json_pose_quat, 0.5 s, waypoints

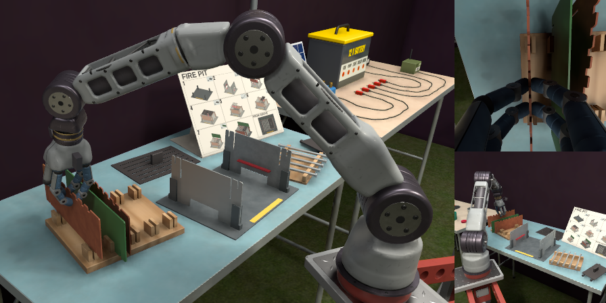R 904 -365 137, 5 -17 -98, -96 -29 0, 0, tips 18 -6 146, 18 6 146, -18 6 146, -18 -6 146. Base. Camera 972 585 681, -39 -82 -42, -91 41 6
{"arm": {"position": [0.904, -0.365, 0.137], "rotation": [0.053, 0.799, -0.594, 0.070], "gripper": 0.000, "thumb": [0.018, -0.006, 0.146], "index": [0.018, 0.006, 0.146], "middle": [-0.018, 0.006, 0.146], "ring": [-0.018, -0.006, 0.146]}, "base": [0.000, 0.000, 0.000]}

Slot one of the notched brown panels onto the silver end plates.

{"arm": {"position": [0.871, -0.365, 0.235], "rotation": [0.048, 0.833, -0.546, 0.074], "thumb": [0.018, 0.021, 0.128], "index": [0.018, -0.033, 0.116], "middle": [-0.018, -0.032, 0.116], "ring": [-0.018, 0.031, 0.118]}}
